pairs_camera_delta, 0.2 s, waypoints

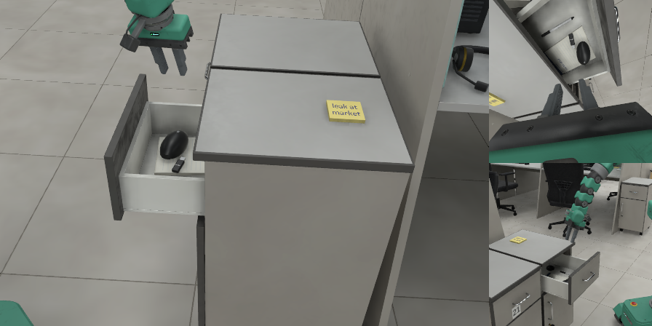R -148 -198 1034, 13 59 79, -96 -13 26, 32. Camera 1263, 4 -79 -61

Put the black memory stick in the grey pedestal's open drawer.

done
